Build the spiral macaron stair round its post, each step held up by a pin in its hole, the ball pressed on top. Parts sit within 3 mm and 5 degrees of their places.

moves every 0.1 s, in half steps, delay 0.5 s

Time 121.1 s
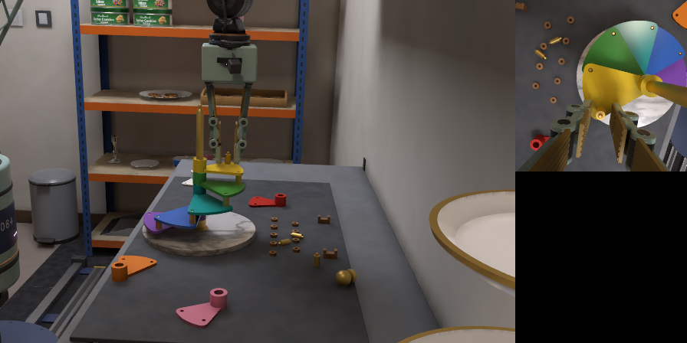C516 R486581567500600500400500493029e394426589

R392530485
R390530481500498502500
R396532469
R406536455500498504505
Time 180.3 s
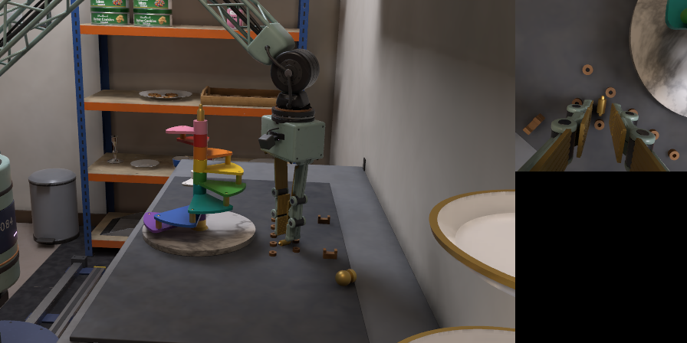C516 R521617542500600500443500582027e431462571

hold
hold
hold
hold
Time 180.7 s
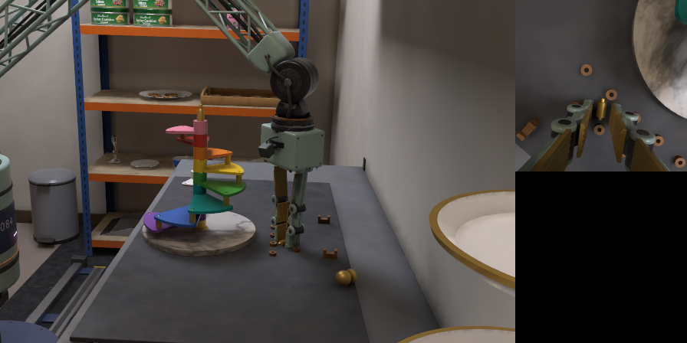C516 R521621542500600500443500582027e432464570

hold
hold
hold
R508482498
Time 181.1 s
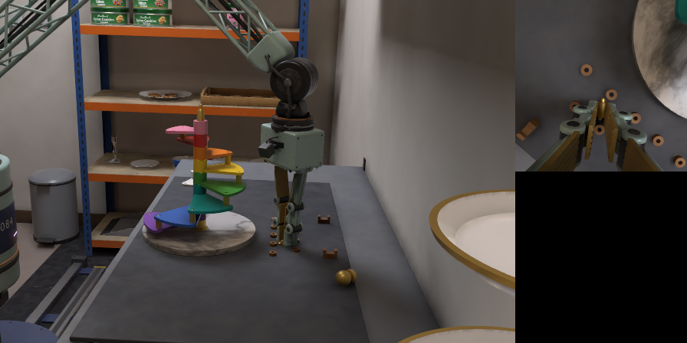C516 R521621542500600500443500582012e432464570

R520468496
R546472492
R568492488
R566510488
R548516490
R526522494
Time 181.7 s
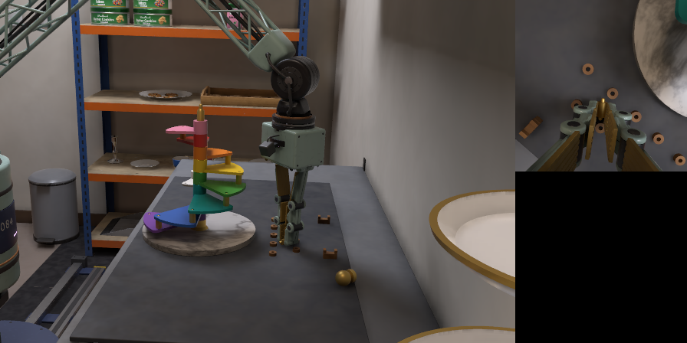C516 R522619542500600500443500582012e432464570

R510526496498500496513
hold
R500508500
hold
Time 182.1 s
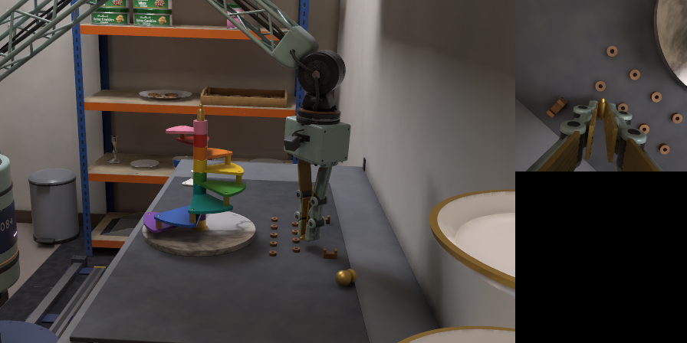C516 R534617539498600501443498582012e437471569

hold
hold
hold
hold
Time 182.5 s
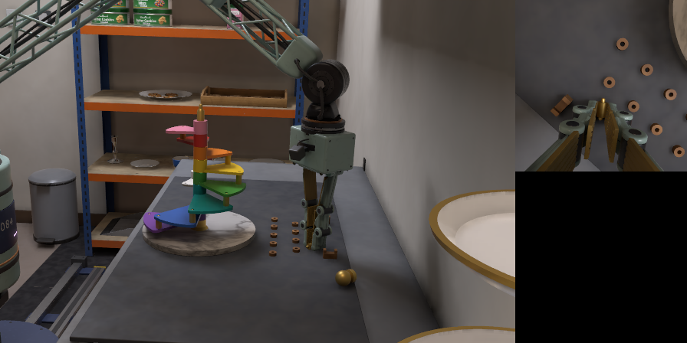C516 R536621539499600500443500582019e440475569

R500478500
R500458500502500498500
R496446498506500492500
R494456494512500484500
R488474494520500474500
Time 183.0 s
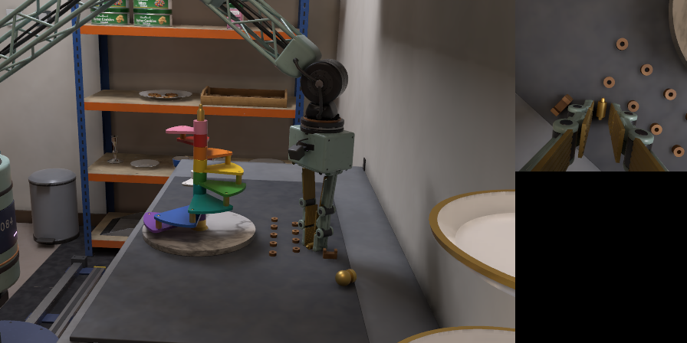C516 R536621539500600500443500582025e439475569

R486490492526500466503
R484502488528500464500
R486500488526500466500
R488502490524500468500
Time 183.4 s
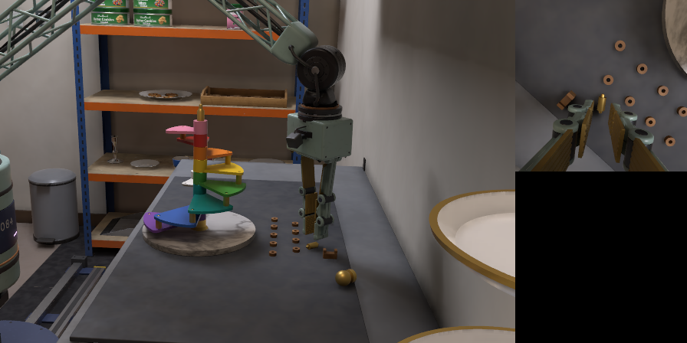C516 R535613539504600502443501582025e436470569

R488500492524500468500
R488502490524500468500
R488502490524500470500
R488504490526500468500
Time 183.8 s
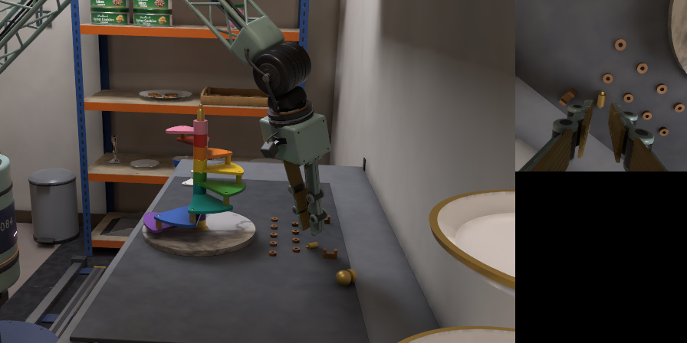C516 R533611537526595517443501582028e425460561

R486504490528500466500
R486504488528500462500
R488500490526498464500
R490500490522498470500
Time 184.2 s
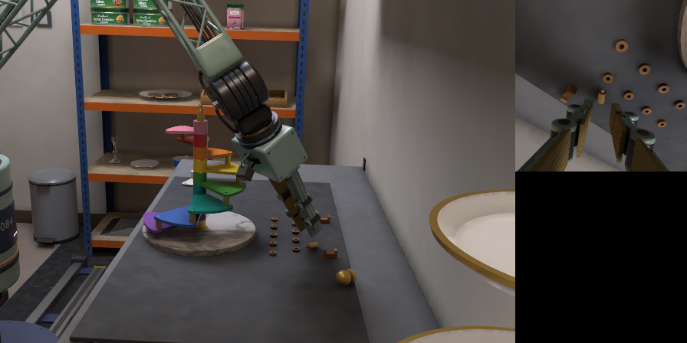C516 R530611535546583531443501582028e418457551

R494500492516500480500
R496502496510500486500
hold
hold
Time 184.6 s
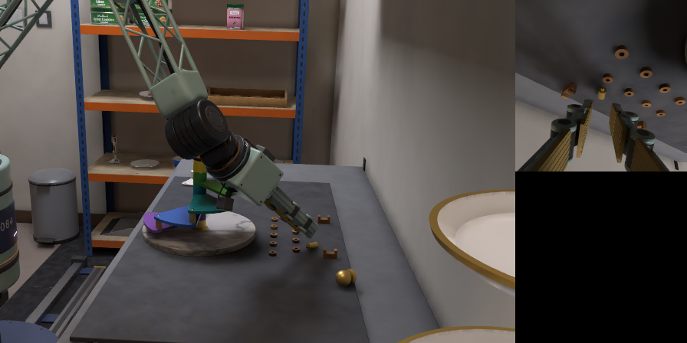C516 R527611533563564543443500582028e415462539

hold
R506516504502500500500
R512528508
R514536510
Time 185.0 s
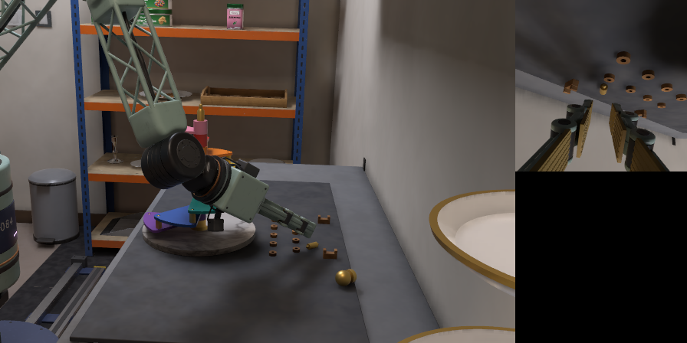C516 R526611532571551548443501582028e415468530

R512528510
R512524508
R512524508
R506514506
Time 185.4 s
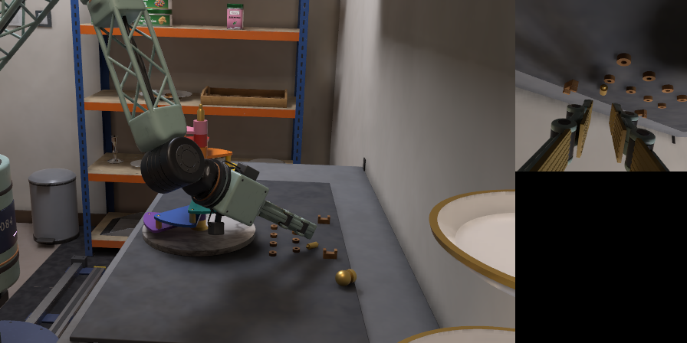C516 R527613533571550549443500582028e416470529

hold
hold
R500500498500500500472
hold
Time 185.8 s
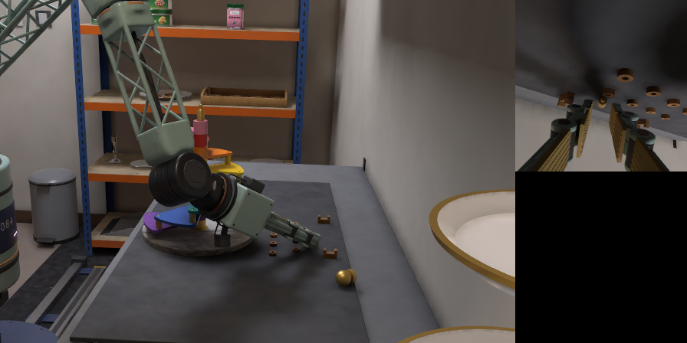C516 R530619534571550549443500582028e420475529

hold
hold
hold
hold
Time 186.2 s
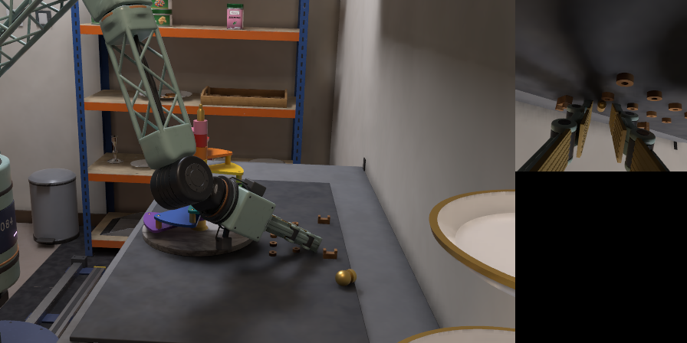C516 R530620535571550549443500582028e421477529

hold
hold
R500476498498500502500
R496452494
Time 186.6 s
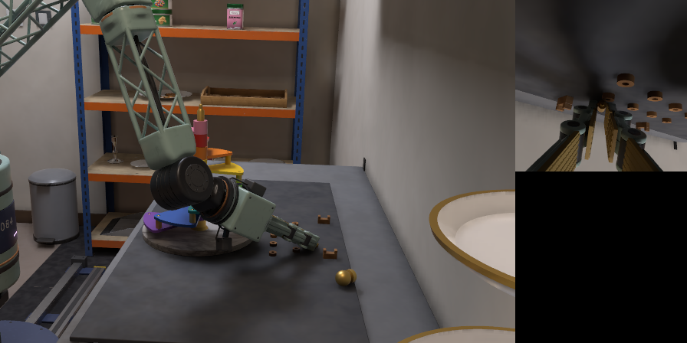C516 R530620535571550549443500582012e421477529

R484432484492504510500
R474426470488508518500
R462416458484510526500
R454414448482512532500
R450412446480514534500
R450412446480514534500
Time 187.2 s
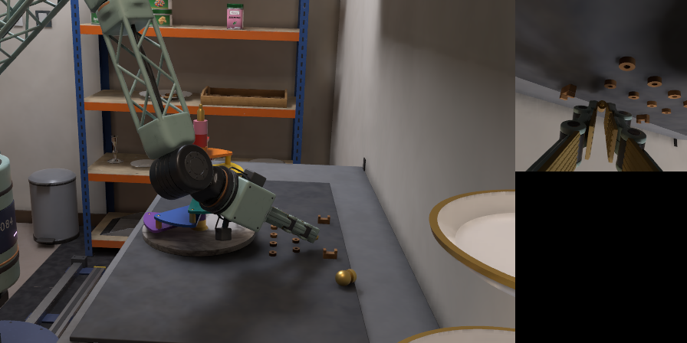C516 R529614534571551548444500583012e419473530

R448414452482514534500
R448420460484514536500
R446422470484514534500
R442424478484514536500
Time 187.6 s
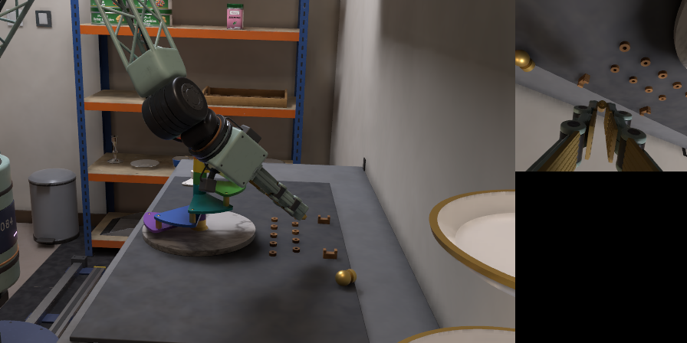C516 R521597525564567537450500587012e406454538

R434422486484514536500
R426422497486514538500
R420418505486514540500
R416420513488516542500
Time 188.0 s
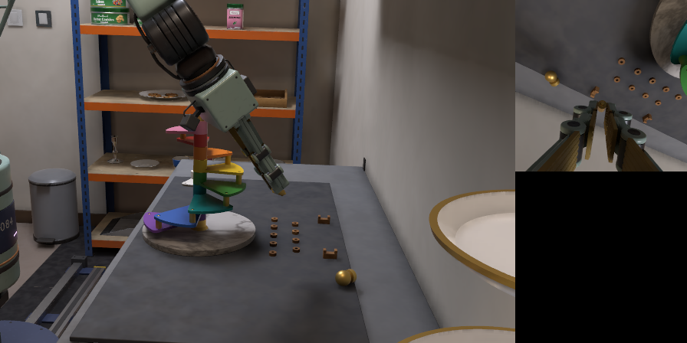C516 R510579516550583523460499592012e393437549

R416424519490516542500
R414426525490516542500
R416434537492516546500
R418448555494518550500
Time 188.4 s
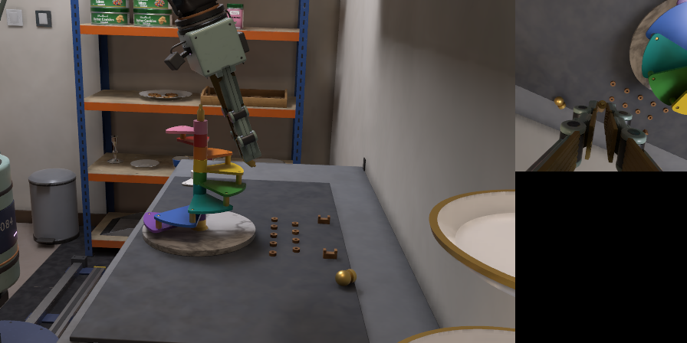C516 R496563514532594510469500595012e384427560

R429474575494518554500
R447504592496518554500
R465530602498518552500
R477544606500516548500
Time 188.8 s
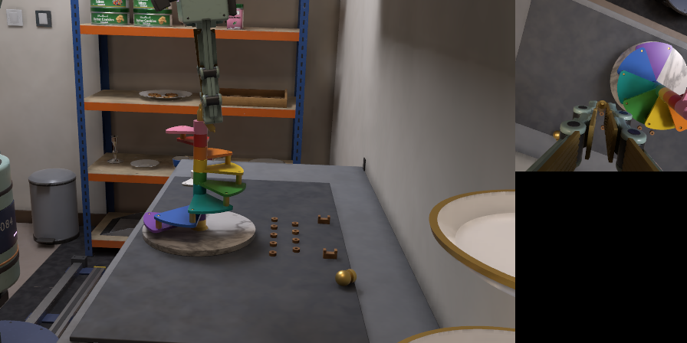C516 R479547518507600500481501598012e377420570

R483546598502514540500
R487544576504512530500
R490538548506508520500
R496530524
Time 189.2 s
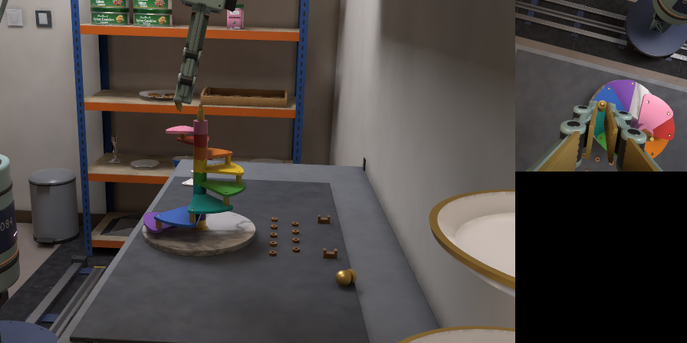C516 R466543534475597497494502600012e382420578

R498522510
R500510502502502500500
hold
R500500500
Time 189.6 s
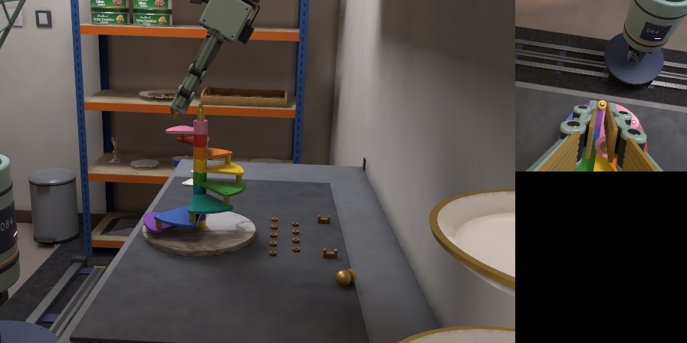C516 R462551552452588499502502600012e397429583

hold
R500504502
R502512502
R502516502
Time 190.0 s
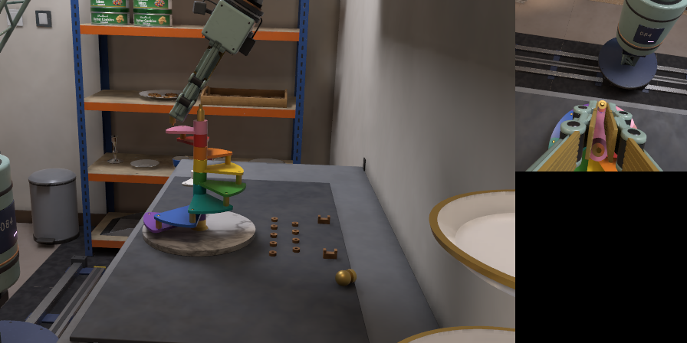C516 R462555554450587502504500600012e402432582

R502516502
R500512502
R500512500
R500508500
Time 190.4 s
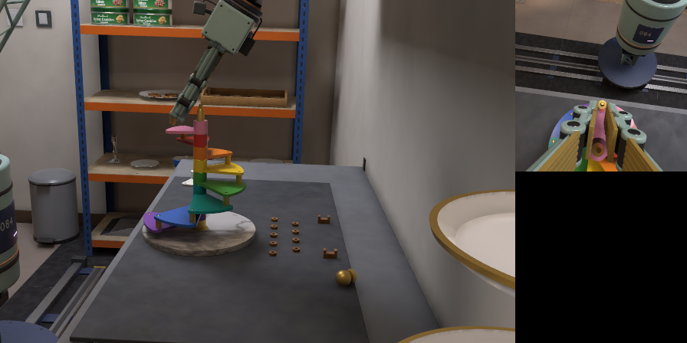C516 R462556554450587502504500600012e402432582

R500504500
R500502500
hold
hold
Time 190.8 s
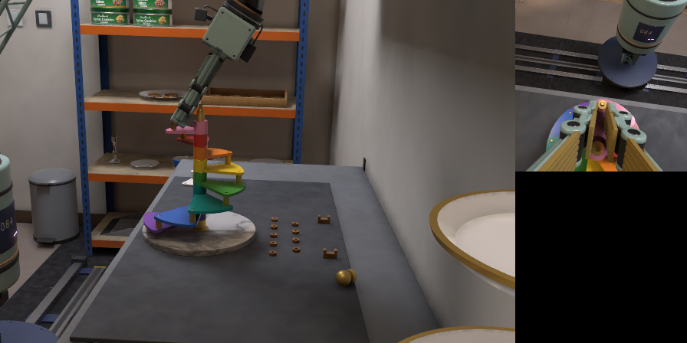C516 R462559554450586502504500600012e403433582

R500502500500500500517
hold
hold
hold
hold
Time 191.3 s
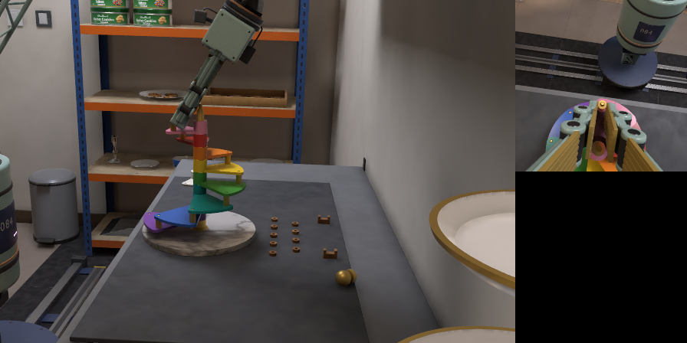C516 R462559554450586502504500600012e403433582

hold
hold
hold
R518486500
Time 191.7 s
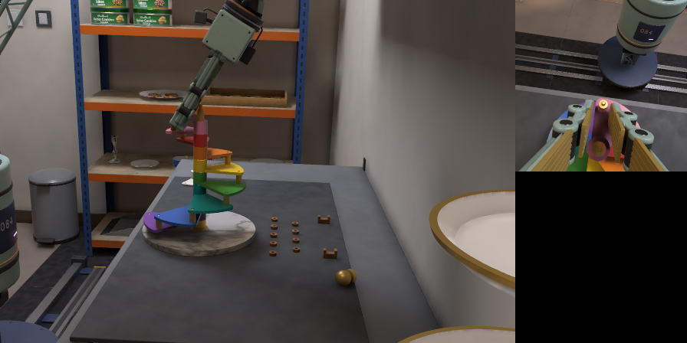C516 R462560554450586502504500600029e403433582

R536472500
R544462500
R532458502500502500500
R490456510498508498500
R442458518498516496503
R408458525498520494500
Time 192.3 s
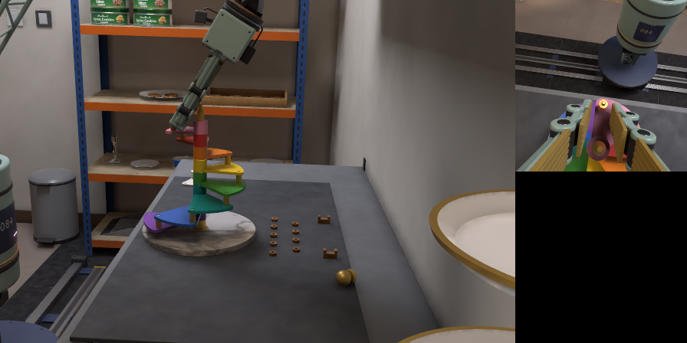C516 R463559554450587502504500600029e404433582

R400462527500520494504
R396464531500520496500
R394466531500522496500
R398476543500524498500
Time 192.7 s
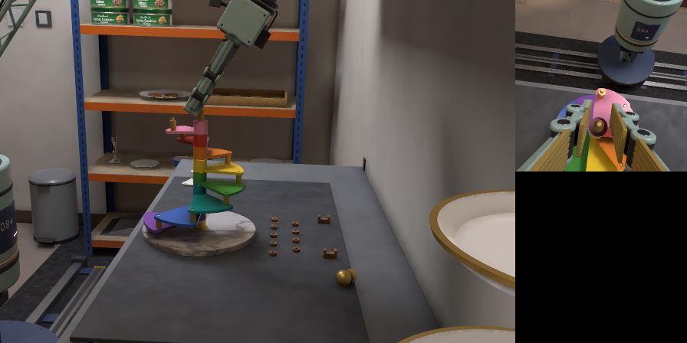C516 R469551555450587503506500600029e404434583

R402484555500526498503
R417500573500526500500
R427514583502526500500
R449530592502526500500
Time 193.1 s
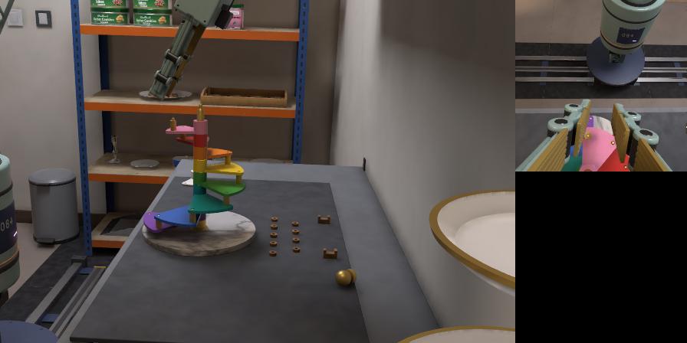C516 R449543560455589508519501598033e384420586

R461540596502526500503
R475548600502524500500
R483552600504522500500
R489554600504522498500
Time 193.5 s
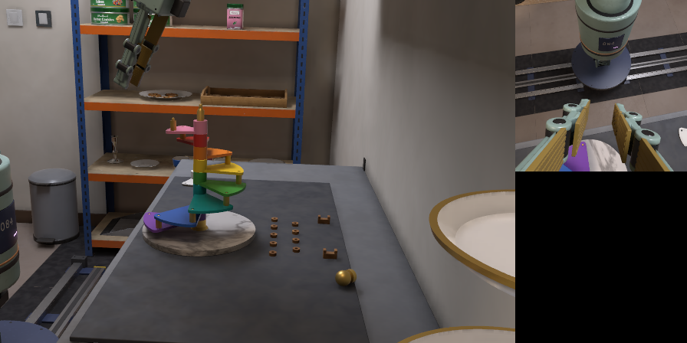C516 R429540571460591514536501593036e363410592

R491554598506524498503
R499558598506526498500
R511562594506526498500
R523566590506524498500
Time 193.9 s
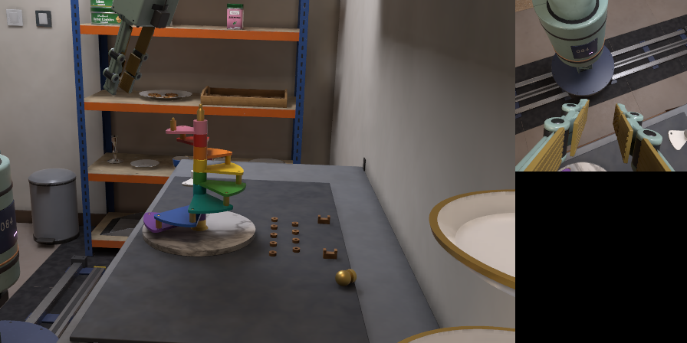C516 R420548591464591520552502585039e355407598

R535568584506524498503
R549570578506526498500
R556570570506526500500
R566570560506526498500
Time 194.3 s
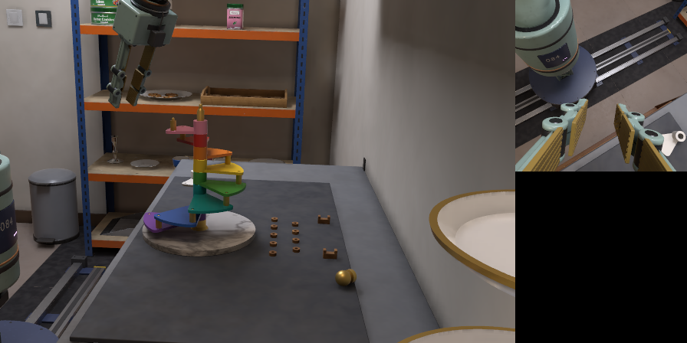C516 R418559611467591526565501576042e356407603

R574570553506524498500
R578568549508522498500
R582568549508522498504
R580568547506524498500
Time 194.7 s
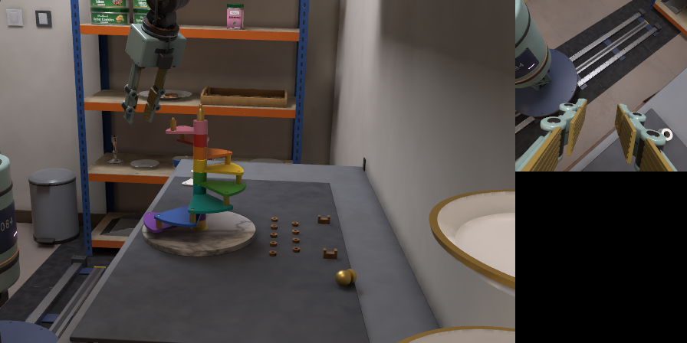C516 R425573629471590532576501565045e368411606

R576566547506524498500
R566556540504520498500
R552542530504514498500
R534526520504510496500
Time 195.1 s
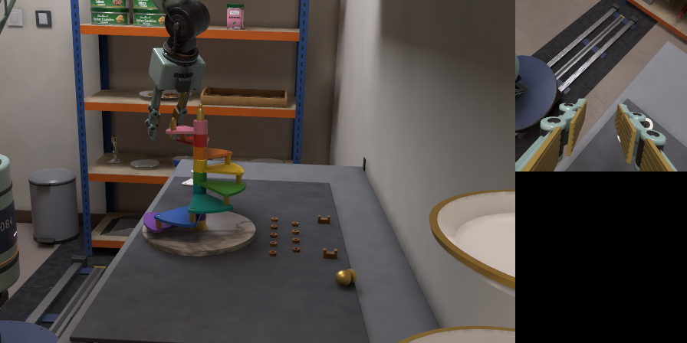C516 R439588641475589539585501552045e387420609

R522518510504508496500
R508508506
hold
hold
